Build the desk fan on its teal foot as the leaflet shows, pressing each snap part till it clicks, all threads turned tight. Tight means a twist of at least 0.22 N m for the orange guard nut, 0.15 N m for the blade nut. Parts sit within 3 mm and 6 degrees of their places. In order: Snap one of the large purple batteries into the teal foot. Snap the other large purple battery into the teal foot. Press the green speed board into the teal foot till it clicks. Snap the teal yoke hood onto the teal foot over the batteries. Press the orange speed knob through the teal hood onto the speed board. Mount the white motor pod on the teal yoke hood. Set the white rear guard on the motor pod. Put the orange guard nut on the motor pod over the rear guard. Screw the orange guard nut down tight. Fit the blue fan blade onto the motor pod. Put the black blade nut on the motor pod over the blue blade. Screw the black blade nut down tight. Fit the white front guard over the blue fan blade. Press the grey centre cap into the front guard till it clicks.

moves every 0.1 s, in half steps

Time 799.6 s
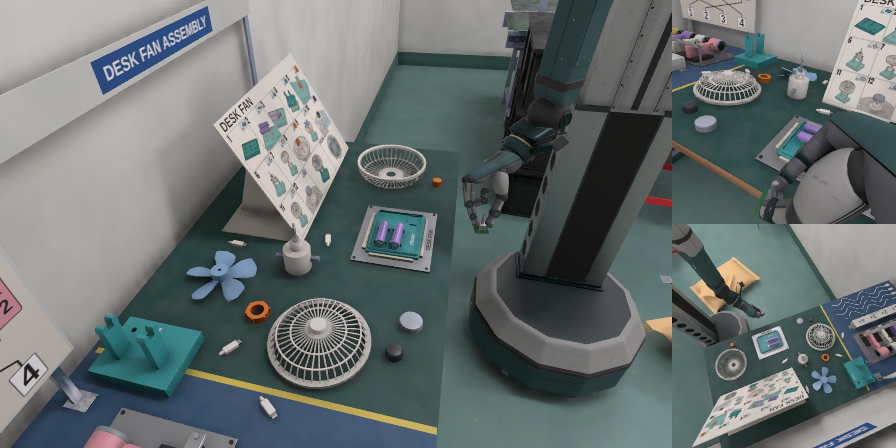C539 R560631417493583445401499511002t515534624i516557626m507544563e604502452

R423518567501518502500
R423518567500518500500
R426518565502516499500
R431516561500514500500
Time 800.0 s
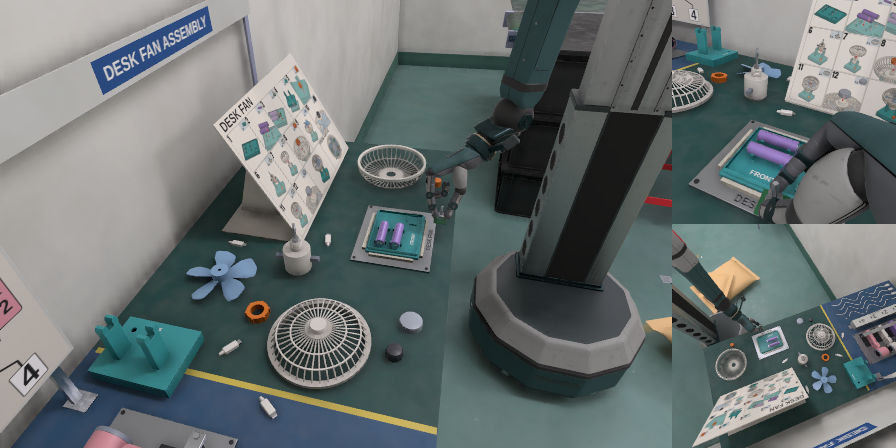C539 R543635430486583447403499524002t515534624i516557626m507544563e600508462

R445514552500512500500
R457510540500508500500
R478504523501504502500
hold
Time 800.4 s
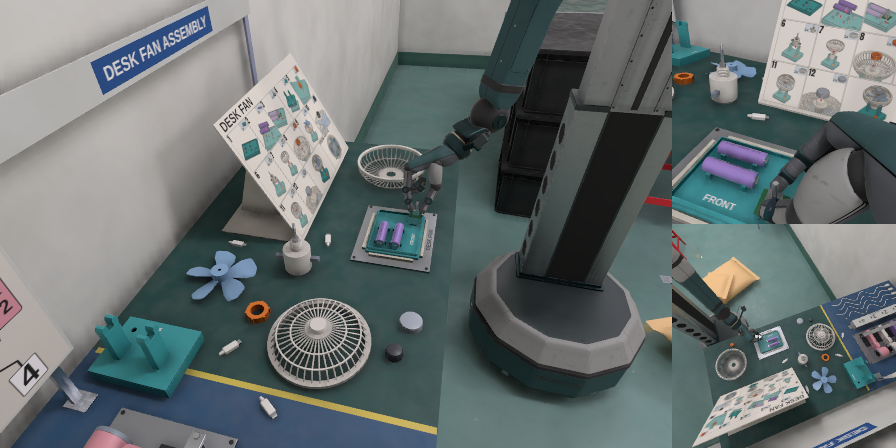C539 R534638437483584448405499530002t515534624i516557626m507544563e598512468

hold
hold
R498502504500502500500
R499508506
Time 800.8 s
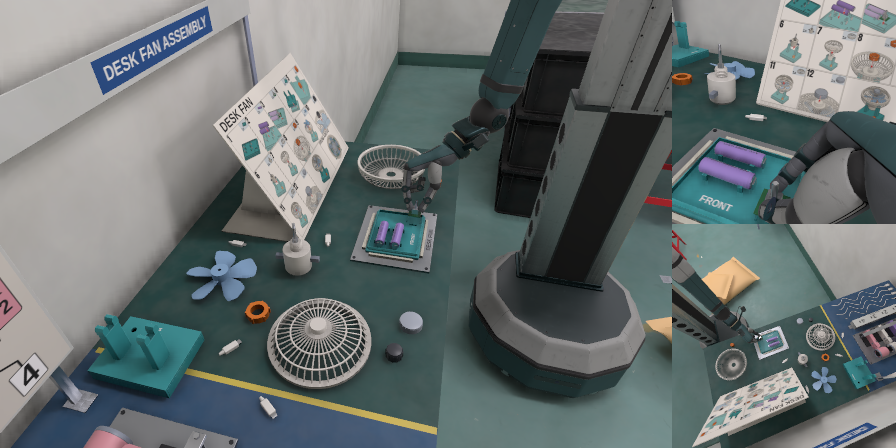C539 R534638438482584448405499531002t515534624i516557626m507544563e598512468

R501512504
R501514502
R500514500
R500516500
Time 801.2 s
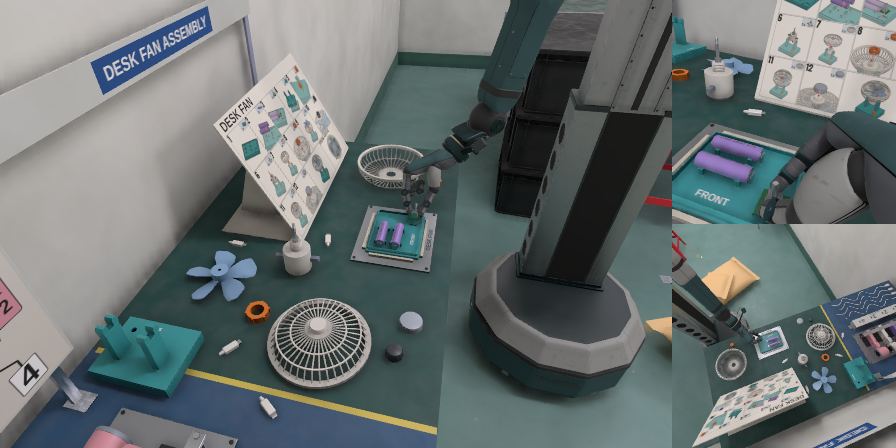C539 R534641438482584448405499531002t515534624i516557626m507544563e599515468

R500516500
R500512500
hold
hold
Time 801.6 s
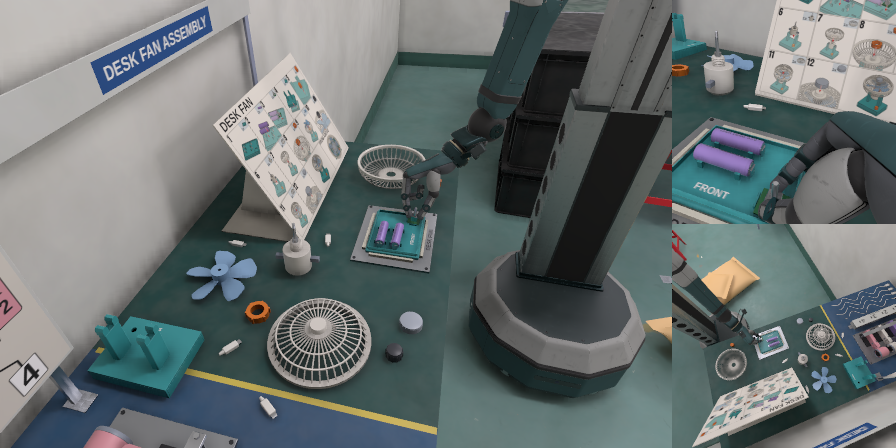C539 R534643438482584448405499531002t515533624i516557626m507544563e599518469

R500502500
hold
Rt502510497i502491497m500501499
Rt500503499i500497499m500501500
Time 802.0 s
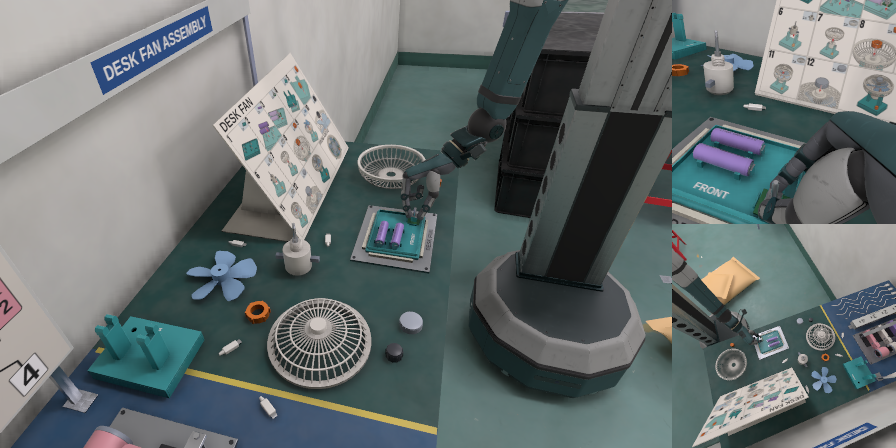C539 R534643438482584448405499531002t515534624i516557626m507545563e599518469

Rt500499500i500501500m500499500
Rt500497500i500503500m500499500
Rt500495500i500504500
hold
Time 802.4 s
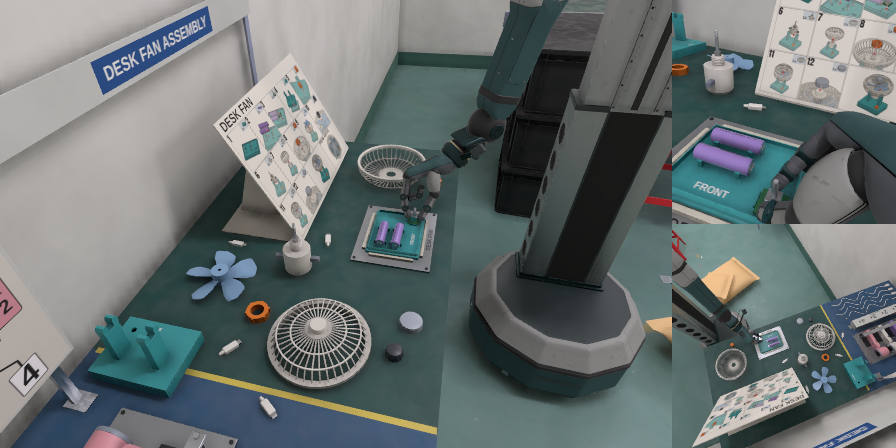C539 R534643438482584448405499531006t515531624i516561626m507544563e599518469

Ri499502500
Rt499496501
R500498500
R502486499507494497500
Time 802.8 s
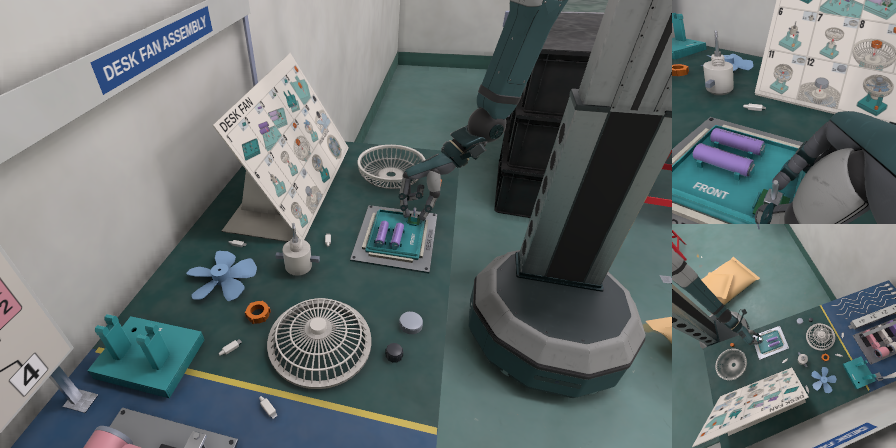C539 R534643439483584449405499531011t515528625i515563626m507544563e599518469

R502476499513488494500t500499500i500501500m500500502
R502482499511492494500t500502500m500499505
R502494499m500500504
Rm499500507
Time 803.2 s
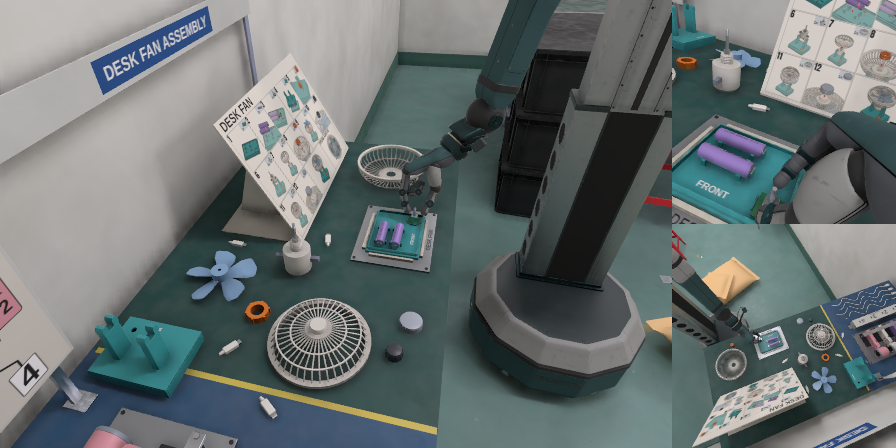C539 R534640439488587453403500526010t515529625i515564626m507543567e598513468

hold
Rt500507500i501493500m500500506
hold
R499500498t500507499i501493499
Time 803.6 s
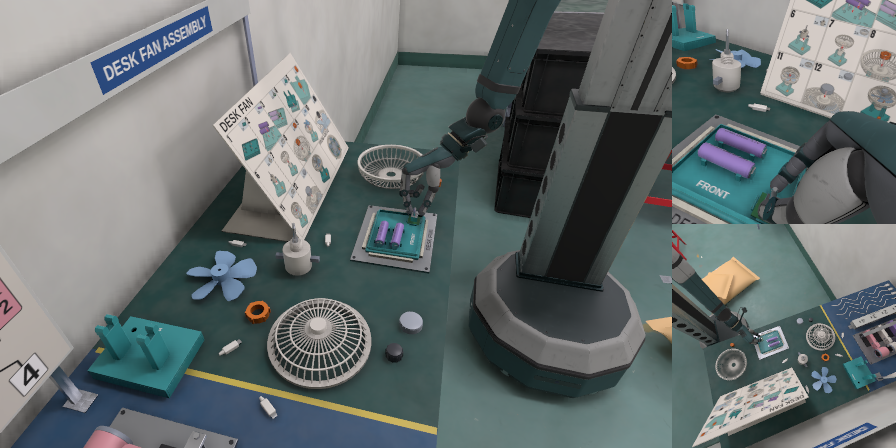C539 R534640438488587453403500526001t515535625i516558626m507543574e598513468

R499504498t500506499i501493499
R500508500t500505500
R501510502t500500499i500499500
R500512500t501506497i501493497m500500499
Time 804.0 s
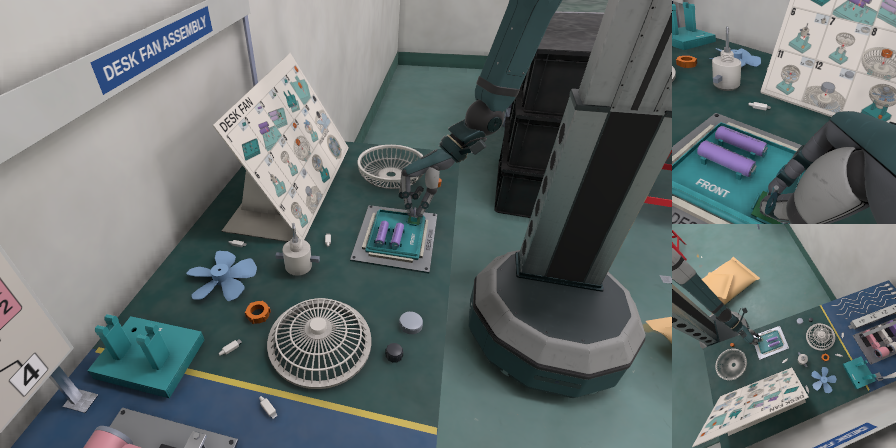C539 R534641438487587453403500526000t515537625i516555626m507543574e598514468

R500514500t501513495i502486494m500500497
R503512500t502517494i503483493
R503516500m500500497
R503520500m500500497
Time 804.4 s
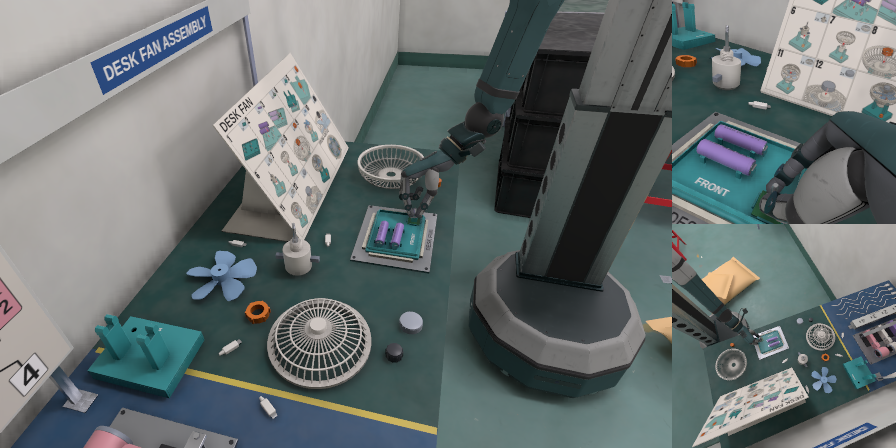C539 R534642438487587453403500526000t517538624i519553625m507543571e599516468

Rt500517494m500500497
R503514500502498499500i500485493m500500497
R502504499
R503492500m500500497
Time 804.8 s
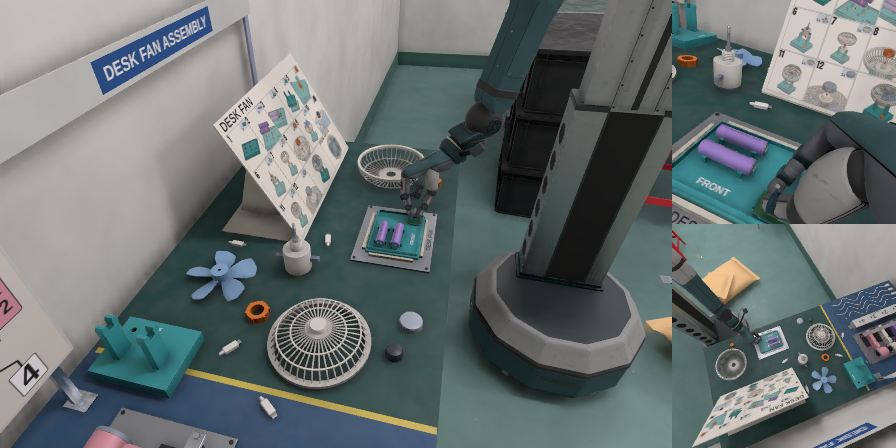C539 R534642438487587453403499525000t515539624i517554625m507543567e599516468

R503492500
Ri503483492m500500497
hold
R501496502
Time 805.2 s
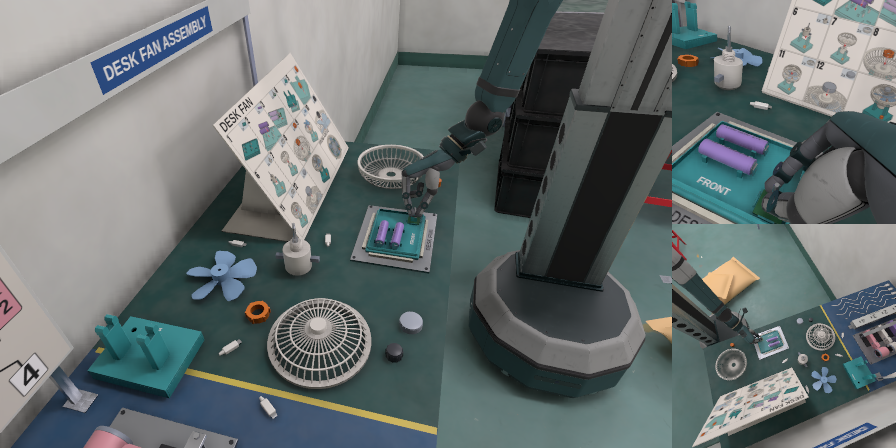C539 R534641438488588453403500525000t516540624i521554625m507544564e599515468

R500500500t502514494m500501499
Rt502515494i498484493
Rm500501499
hold
Ri497487494
Rt501509496i496491495m500500502
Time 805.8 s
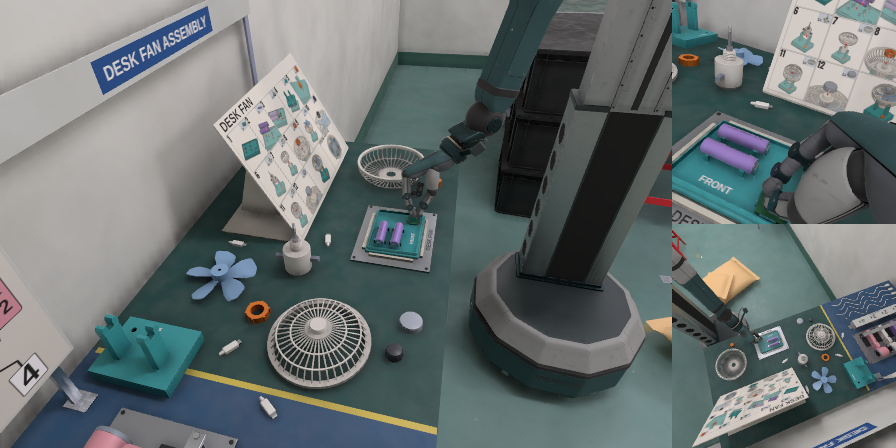C539 R534642438488588453403500525000t515541623i522551624m507545563e599515468

Rt500497500i495502499m500499506
Rt501487501i496513501m500497508
Rt502485502i497516502m500499509
Ri497516501
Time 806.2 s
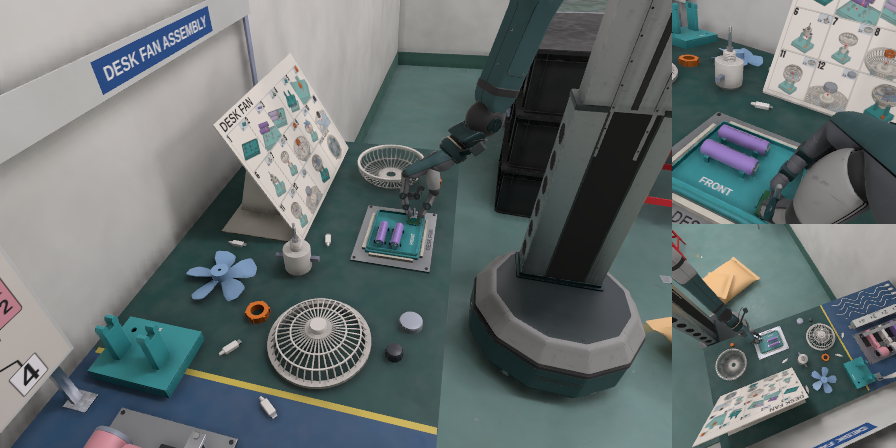C539 R534642438488588453403500525006t515531624i516562625m507542571e599515468

Rt500495500i498507500m500500502
Rt500499500i500501500m500501501
Ri500498500
hold
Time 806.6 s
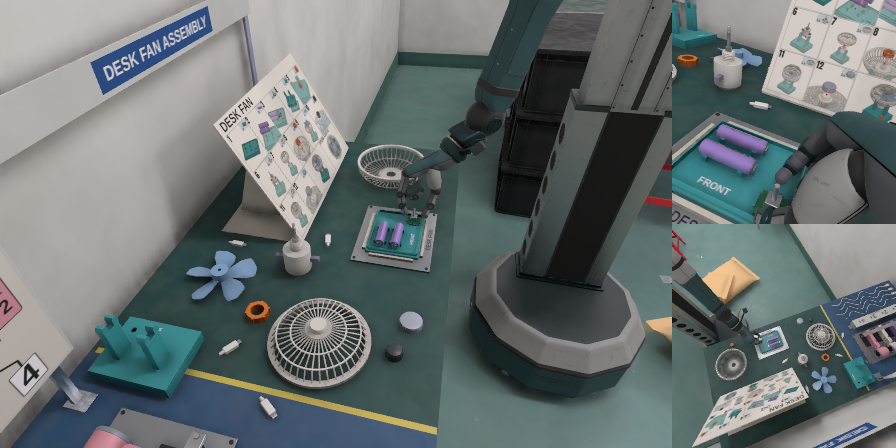C539 R534641438488588453403500525015t515526624i515569626m507543574e599515468

R500498500
R500488500
R501474502
R501464502
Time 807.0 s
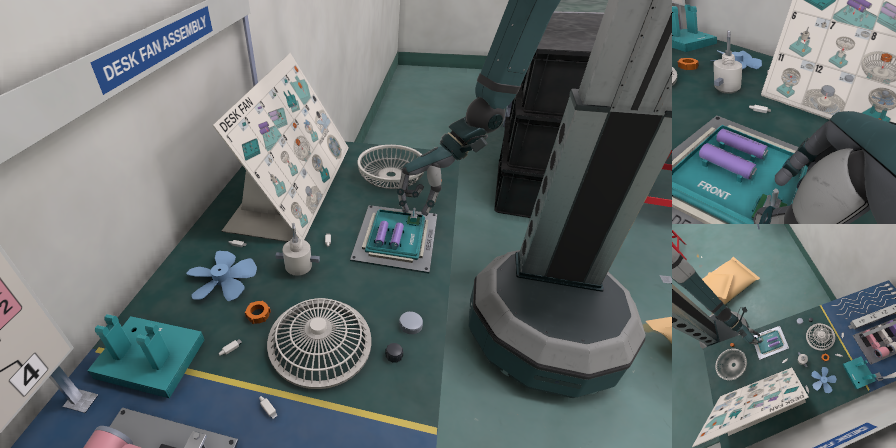C539 R534639438487588453403500525014t515526625i515567625m507544574e598512468

R500460500
R500472500
hold
hold
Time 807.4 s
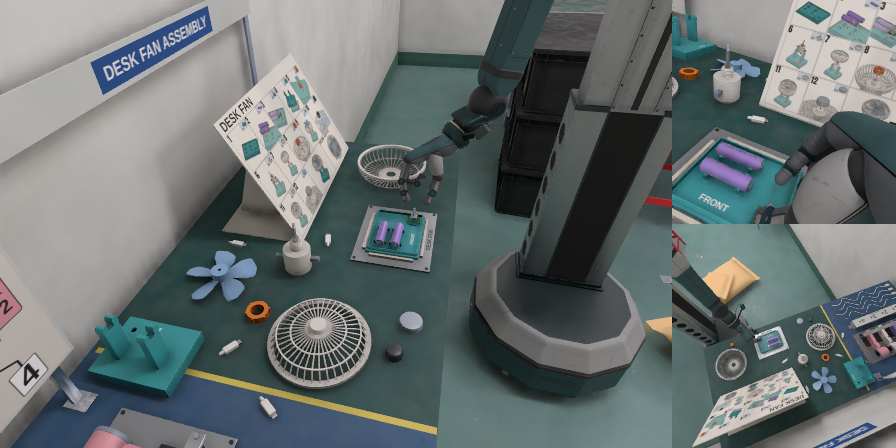C539 R534633439487588453403500525014t515526625i515567625m507544574e597506468

R499500498
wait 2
Rt500499500i500502500
Rt500488502i500516500m499502509
Rt498467500i501536496m497520531
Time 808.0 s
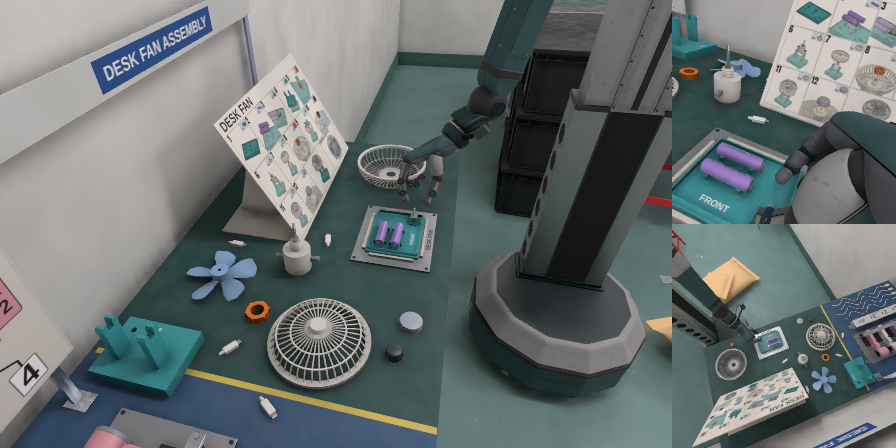C539 R534633438488588453403500525020t515523625i515572626m506544577e597506468

Rt498453491i503550486m497557539
Rt500453481i504540485m496578522
Rt500469482i505525487m500560503
Rt501485489i504512492m501529494
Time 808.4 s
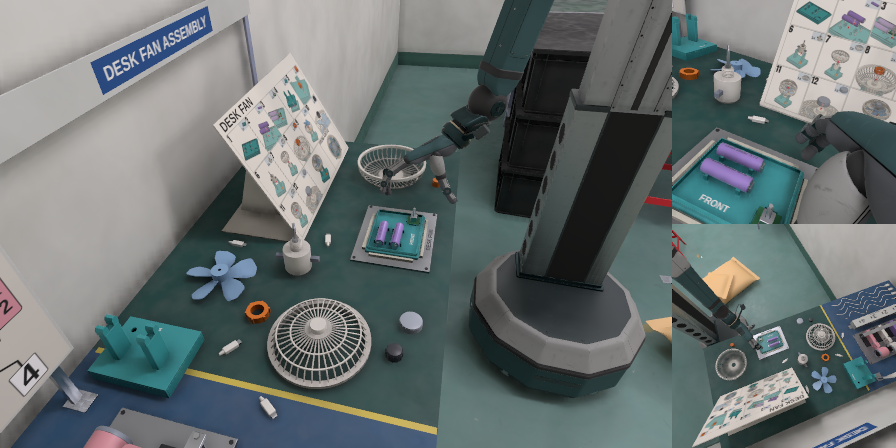C539 R534633438488588453403500525096t514469611i519624611m502618614e597506468

Rt501495495m502513495
hold
R505496491500498500500t500505504i500491508m500492507
R519484469500494500500t500511509i500489510m500488510
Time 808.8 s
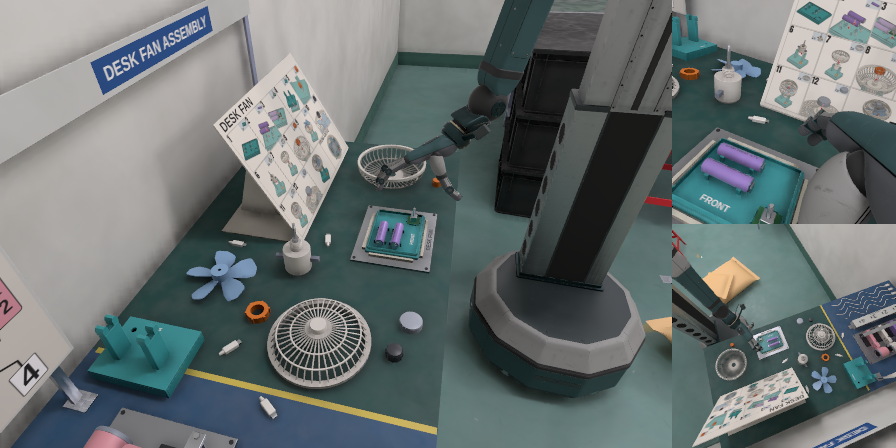C539 R534633438488588453403500525096t515465608i521627609m504627611e597505467

R536474445500488500500t500511509i500488509m500488509
R549470427500484500500t500509507m500495504
R555470415500482500500t500506503i500494504m500494503
R557474408500480500500t500504502i500496503
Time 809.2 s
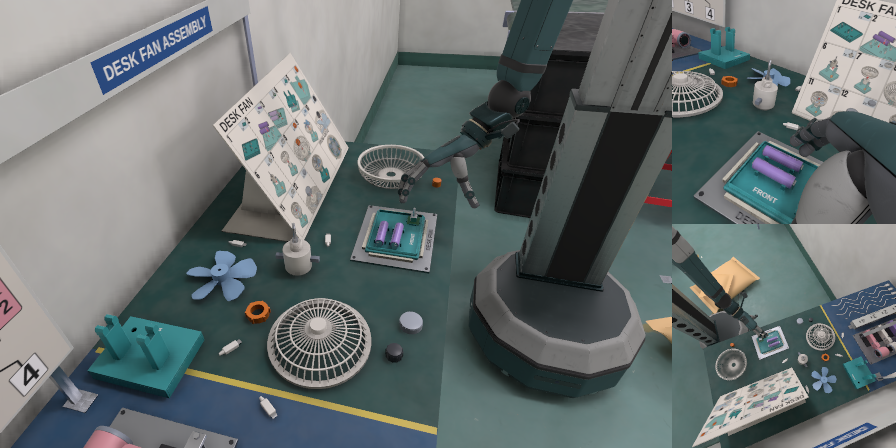C539 R544627424493588452401499514096t515478618i521615618m504615620e600498458

R558480407500480500500t500504502i500496502m500497502
R560482405500480500500t500502501i500494502m500497501
R559482404499480498500t500495497i500499501m500500501
R559484404500480500500t501500500i500502499
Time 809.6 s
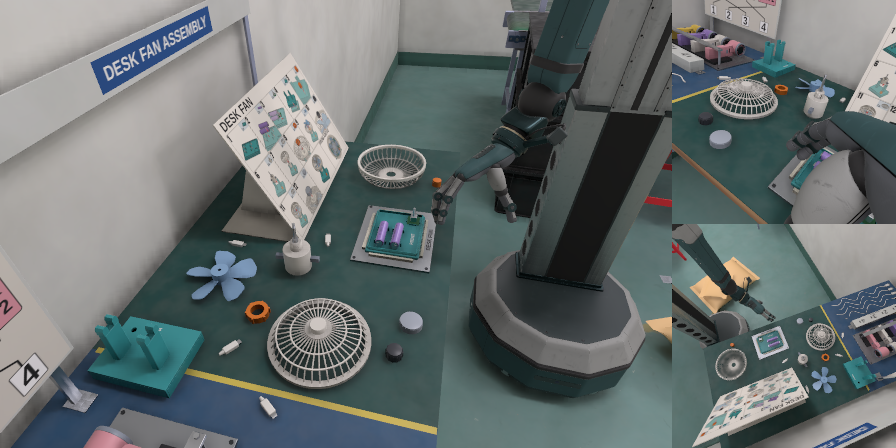C539 R557622404500587452400500499096t515480619i521610621m504612622e607494447

R560486405500478500500t500511503i500494502m500496501
R559484408500480500500t500500499i500501500m500500499
R553486416500482500500t500501500i500498501m500499500
R543488432500486500500t500497499i500503498m500503499
